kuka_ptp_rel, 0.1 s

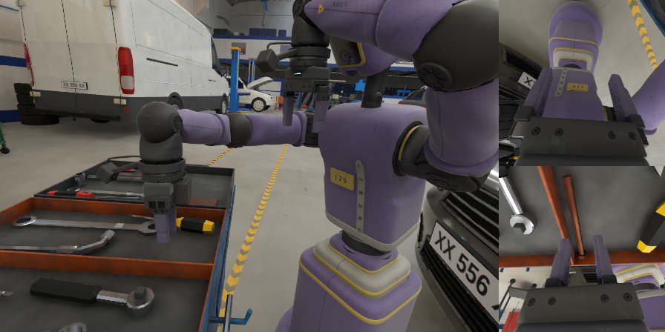R joints 104 11 -74 49 82 -98 -110, 521 -60 736, -1 8 -100, -55 -84 -6, 27. L joints 142 13 -76 97 131 -105 94, 285 -18 921, -4 0 -100, 0 -100 0, 68. Torso joints 105. Camera 608 306 970, -53 -80 -30, -84 53 7

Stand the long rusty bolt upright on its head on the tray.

R: PTP_REL {A1 -1.08, A2 -0.69, A3 -0.29, A4 -1.08, A5 -0.64, A6 1.27, A7 -0.50}
